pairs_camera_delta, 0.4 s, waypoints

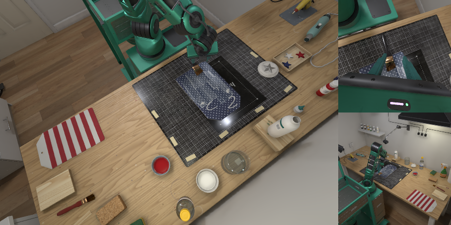R 161 -277 852, 12 -4 99, 99 -11 -13, 58. Camera 775, -9 -37 -92

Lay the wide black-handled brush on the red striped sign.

position x=-34 y=-34 z=+22 rotation rx=-6.6 ry=-10.6 rz=-18.2 grip=-3
